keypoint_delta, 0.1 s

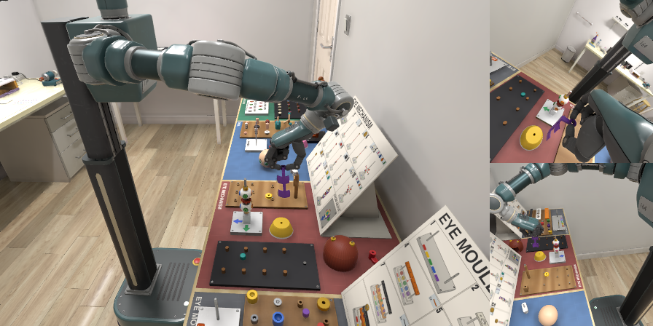R 85 443 685, -9 99 -8, -99 -8 9, 3, tips 18 33 106, 18 59 108, 7 45 63, -10 43 57, -22 42 52. Base. Camera 615, -2 52 85, 100 4 0

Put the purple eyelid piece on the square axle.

R464489467494499500503499499t500504498i501493496m500500500r500500500l500500500 B500500500
